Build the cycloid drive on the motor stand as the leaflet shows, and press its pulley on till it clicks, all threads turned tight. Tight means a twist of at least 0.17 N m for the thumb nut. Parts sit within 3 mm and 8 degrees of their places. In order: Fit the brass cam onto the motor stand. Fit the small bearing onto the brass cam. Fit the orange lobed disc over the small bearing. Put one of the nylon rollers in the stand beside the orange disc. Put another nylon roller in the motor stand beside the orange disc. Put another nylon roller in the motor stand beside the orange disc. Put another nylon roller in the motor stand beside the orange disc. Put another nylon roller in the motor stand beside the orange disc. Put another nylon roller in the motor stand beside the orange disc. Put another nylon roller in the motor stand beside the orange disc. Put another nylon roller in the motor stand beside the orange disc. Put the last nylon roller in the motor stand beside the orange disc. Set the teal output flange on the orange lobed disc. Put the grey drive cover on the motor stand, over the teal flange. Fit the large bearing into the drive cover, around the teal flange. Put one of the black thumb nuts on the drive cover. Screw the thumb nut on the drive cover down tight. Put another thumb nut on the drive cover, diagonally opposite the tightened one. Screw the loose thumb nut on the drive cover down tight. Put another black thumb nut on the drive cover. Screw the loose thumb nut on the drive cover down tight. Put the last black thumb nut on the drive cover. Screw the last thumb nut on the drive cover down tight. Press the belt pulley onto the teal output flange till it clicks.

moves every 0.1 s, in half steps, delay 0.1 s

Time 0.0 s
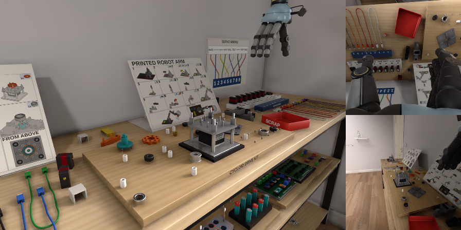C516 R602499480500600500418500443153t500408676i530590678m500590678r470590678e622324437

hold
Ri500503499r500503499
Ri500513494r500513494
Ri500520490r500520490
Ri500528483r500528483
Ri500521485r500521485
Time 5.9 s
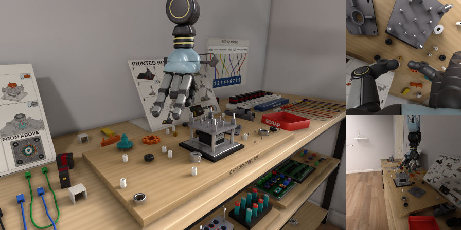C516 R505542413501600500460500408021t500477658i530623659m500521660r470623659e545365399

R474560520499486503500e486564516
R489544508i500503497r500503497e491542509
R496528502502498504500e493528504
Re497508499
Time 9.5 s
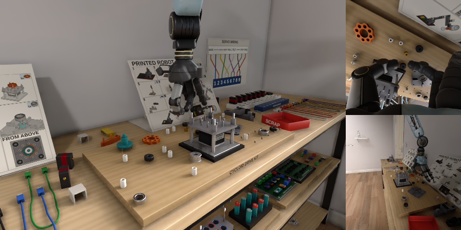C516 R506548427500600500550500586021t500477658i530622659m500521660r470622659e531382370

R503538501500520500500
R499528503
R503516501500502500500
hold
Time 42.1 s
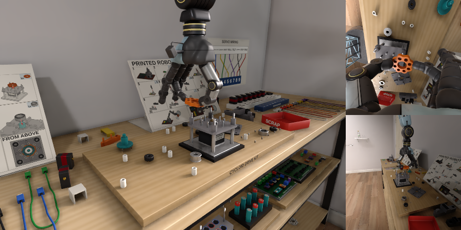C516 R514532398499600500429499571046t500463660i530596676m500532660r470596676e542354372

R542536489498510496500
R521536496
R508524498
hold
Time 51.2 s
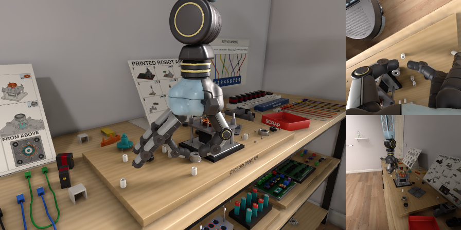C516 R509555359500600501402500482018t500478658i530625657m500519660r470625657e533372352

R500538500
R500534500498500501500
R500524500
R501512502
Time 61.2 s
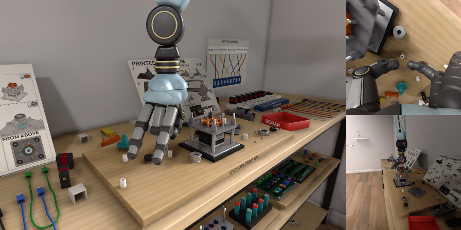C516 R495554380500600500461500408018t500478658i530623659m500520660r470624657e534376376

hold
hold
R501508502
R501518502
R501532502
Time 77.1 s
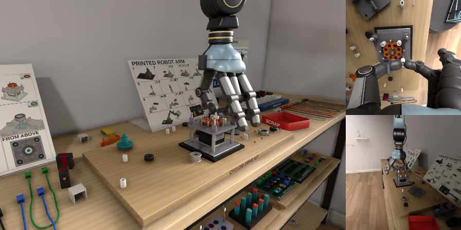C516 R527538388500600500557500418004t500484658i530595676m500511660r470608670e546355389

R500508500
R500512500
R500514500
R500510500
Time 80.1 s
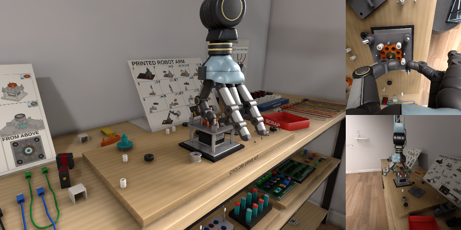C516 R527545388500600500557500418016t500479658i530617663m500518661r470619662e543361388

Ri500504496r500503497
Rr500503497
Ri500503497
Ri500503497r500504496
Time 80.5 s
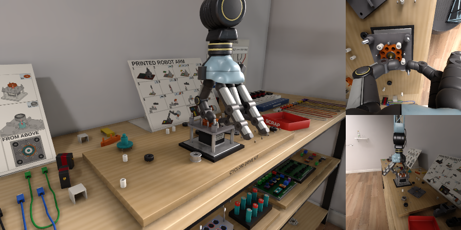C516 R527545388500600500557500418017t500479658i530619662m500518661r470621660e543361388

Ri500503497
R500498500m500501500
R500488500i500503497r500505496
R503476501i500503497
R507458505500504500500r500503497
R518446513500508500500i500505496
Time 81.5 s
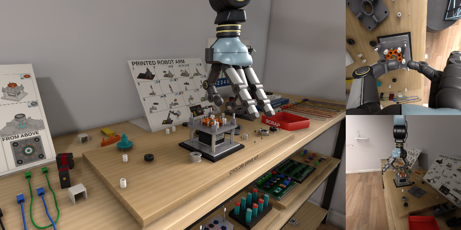C516 R534534393500600500547500412018t500479658i530619662m500519661r470625656e550350391

R587544567500542500500i500505496
R574566556500536500500i500503497e489566553
R553576540499526498500e482578543
R534572527502516499500e478574527
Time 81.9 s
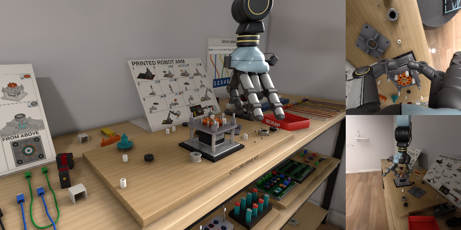C516 R551542406500600500521500402018t500479658i530623658m500519661r470625656e550357401

R518554513e480558510
R507536505502502499500e485538501
R500516500500500500500e491518496
hold
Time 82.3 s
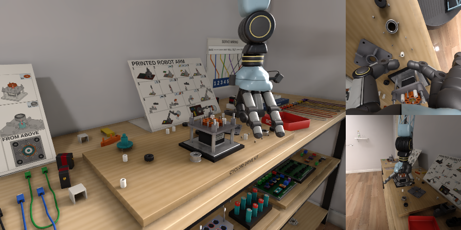C516 R555553410500600500513500401018t500479658i530624657m500519661r470625656e547369406

R500500500
hold
hold
R501508502
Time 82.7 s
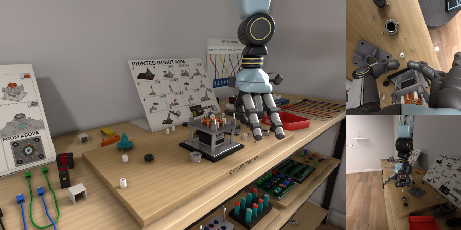C516 R555554410500600500513500401018t500479658i530625657m500519661r470625656e547370405

R504518503
R504532503
R503538501
R503536501
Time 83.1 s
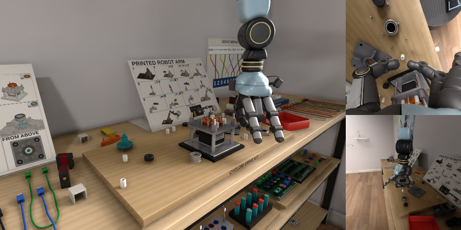C516 R556558410500600500513500401018t500479658i530625657m500519661r470625656e546373406

R500524500
R500512500
hold
hold
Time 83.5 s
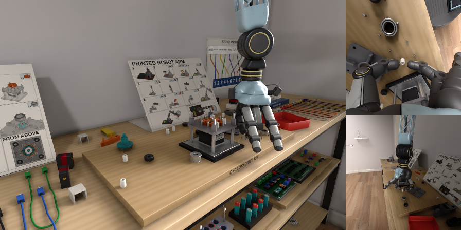C516 R556563410500600500513500401018t500479658i530625657m500519661r470625656e544379406

R503500501500502500500
hold
Rt500504500m500496500
Rt500505500m500494500
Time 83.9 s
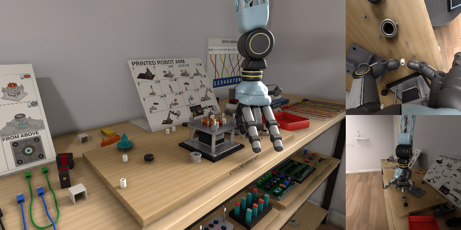C516 R556563410500600500512500401018t500479658i530625657m500519661r470625656e544379406

Rt500505500
Rt500504499m500494499
Rt500504499m500494499
Rt500504500m500494500
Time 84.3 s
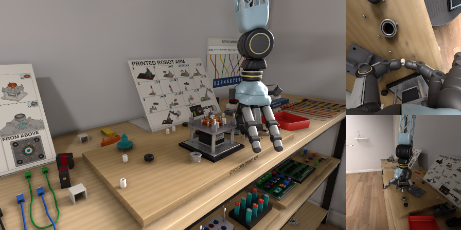C516 R556563410500600500512500401005t500484658i530625657m500512660r470625656e544379406

Rt500500499m500498499r500499501
Rt500502498i500496503m500495497r500495504
Ri500493506m500495496r500493506
Rt500504498i500493506m500494497r500493506
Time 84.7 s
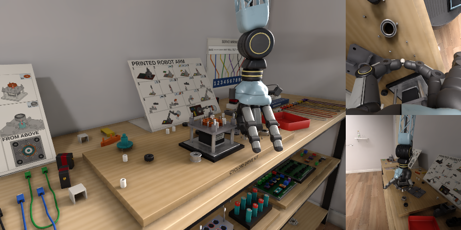C516 R556563410500600500512500401004t500484658i530622659m500511660r470622659e544379406

Rt500505498i500493505m500493497r500493506
Ri500492506m500492496r500492506
Rt500506497i500492506r500493505
R500498500i500492505m500491495r500494504
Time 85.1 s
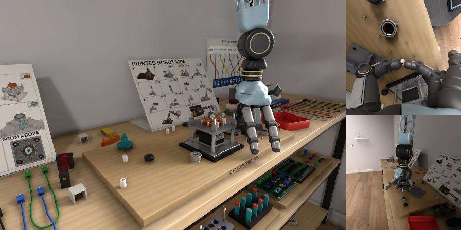C516 R556563410500600500512500401004t500484658i530613666m500511660r470613666e544379406

R500492500i500493504m500490495r500494504
R500480500t500507496i500494503m500489494r500494504
R497462499500498500500i500493504m500488494r500494504
R493442499t500508495i500493504m500488493r500495503
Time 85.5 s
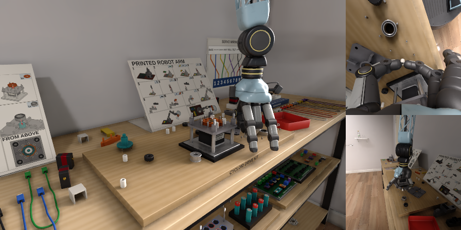C516 R556560410500600500512500401004t500484658i530605671m500511660r470606671e544377406

R479426495500492500500i500493504r500496502
R463414490500486500500
R441416481500478500500i500496502r500497501
R423426477500472500500r500496502
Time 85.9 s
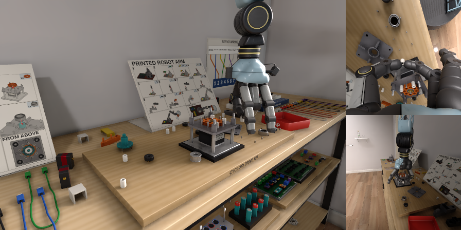C516 R551545409500600500519500402004t500484658i530598675m500511661r470601673e549363403

R406450475500468500500
R398468474499466498500i500498500r500495502
R403486474499466498500
R411496477498470501500
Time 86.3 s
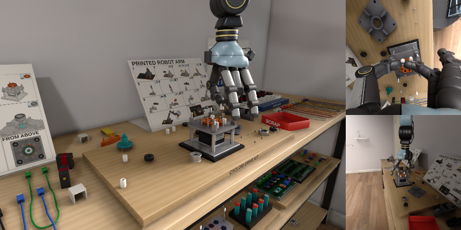C516 R532535403500600500541500409004t500484658i530594676m500511661r470596676e552353400

R431504480498476501500
R450508486498482501500
R471514492501488502500
R487516498
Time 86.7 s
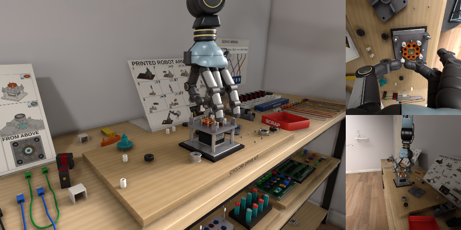C516 R519536400501600500555499417004t500484658i530594676m500511661r470595676e552356403

R496512497
hold
hold
hold
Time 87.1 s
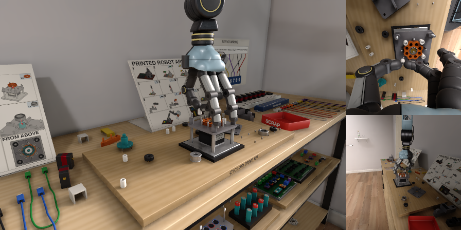C516 R518538400500600500556500417004t500484658i530594676m500511661r470595676e550358402

R502500499
hold
hold
hold
R502502499
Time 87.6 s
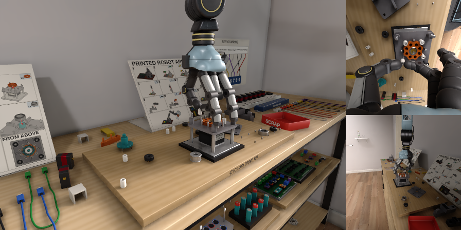C516 R518538400500600500556500417004t500484658i530594676m500511661r470595676e550358401

R504504498
R504508498
R502510499
R500512500
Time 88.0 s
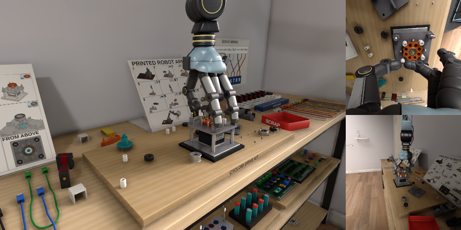C516 R518539399500600500556500417004t500484658i530594676m500511661r470595676e549359401

R500510500
R500506500
hold
hold
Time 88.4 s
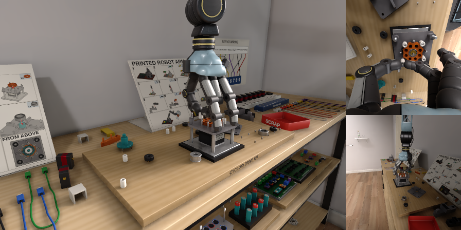C516 R518541399500600500556500417004t500484658i530594676m500511661r470595676e548360401

R500506500
R500514500
R502518499
R503516501
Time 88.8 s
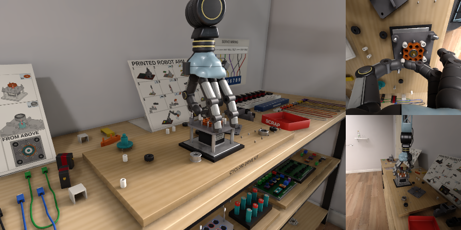C516 R518543399500600500556500417004t500484658i530594676m500511661r470595676e548362401

hold
R500502500
hold
hold
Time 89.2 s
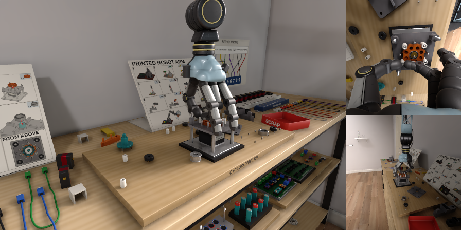C516 R518545399500600500556500417004t500484658i530594676m500511661r470595676e547363401

hold
Rt500504498m500494497
Rt500500499m500499500
Rt500499500m500501500
hold
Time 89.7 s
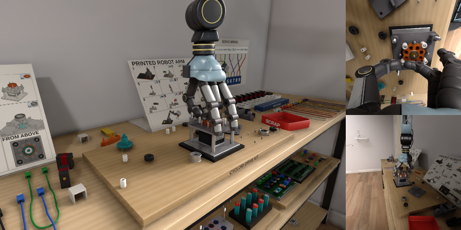C516 R518545399500600500556500417004t500484658i530594676m500511661r470595676e547363400

Rt500498500m500502500
Rt500496500i500513494m500506500r500514493
Rt500495500i500520489m500507500r500517491
Rt500497500r500517490
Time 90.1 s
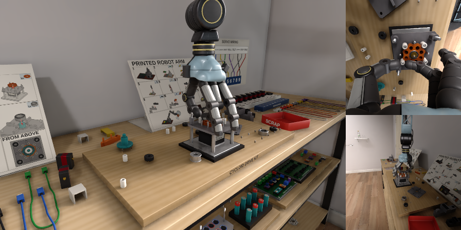C516 R518545399500600500556500417010t500481658i530601673m500515661r470602673e547363400

Ri500515490r500516489
Ri500511492r500513490
Ri500509493r500509492
Ri500506495m500500499r500504496
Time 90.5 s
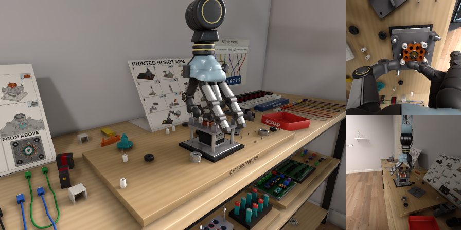C516 R518545399500600500556500417017t500479658i530620661m500519661r470621660e547363400

Rr500505496
Rr500505496
Rr500505496
R500498500t500499500m500501500r500501499
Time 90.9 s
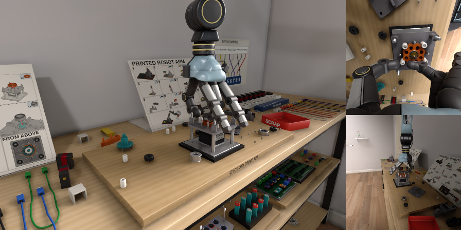C516 R518545399500600500556500417017t500479658i530624657m500519660r470624658e547363400

R500488500
R500476500
R488466495e514474502
R474462489500498500500e513476500
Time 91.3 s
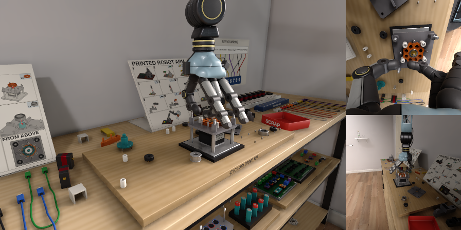C516 R518541399500600501556501417018t500478658i530624657m500519660r470624657e548361401

R447474476499494498500e502492495
R422492464499492498500
R401510453500492500500
R387518448500492500500
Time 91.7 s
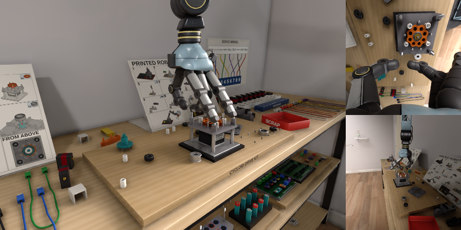C516 R506538394501600500560500420018t500478658i530624657m500519660r470624657e548360399

R385524445500490500500
R386530447501490502500
R390534449499490503500
R395536451499490503500
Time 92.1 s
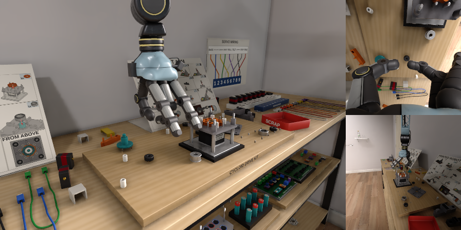C516 R483543383501600500565500424018t500478658i530624657m500519660r470624657e541372395

R417542462501492502500
R440546472
R469542484501498502500
R487530496
